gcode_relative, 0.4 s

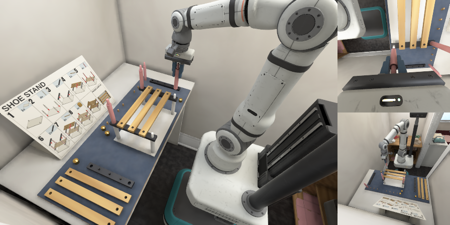R 360 -178 1145, 0 0 -100, 100 -1 0, 18. Base. Camera 198 428 1572, 20 -64 -74, -93 -35 6

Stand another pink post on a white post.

G91 G1 X-0.5 Y-0.9 Z-24.4 A0.0 B0.0 C0.0 S9.9
